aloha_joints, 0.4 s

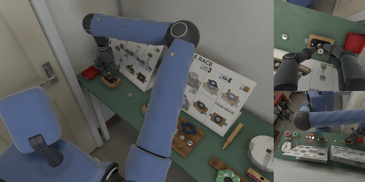R joints 119 1 -99 95 -79 28 104, 657 216 87, 1 0 -100, 17 99 0, 22, tips 0 -23 177, 15 22 178, -15 22 178. Torso joints 456. Base. Camera -47 -351 930, 57 32 -76, 42 -90 -6
[2.081, 0.020, -1.730, 1.656, -1.374, 0.485, 1.811, 0.15, 0.000, -0.023, 0.177, 0.015, 0.022, 0.178, -0.015, 0.022, 0.178, 0.456, 0.000, 0.000, 0.000]

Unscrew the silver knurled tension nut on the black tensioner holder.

[2.072, 0.018, -1.715, 1.653, -1.396, 0.480, 2.509, 0.15, 0.000, -0.023, 0.177, 0.015, 0.021, 0.178, -0.015, 0.022, 0.178, 0.455, 0.000, 0.000, 0.000]
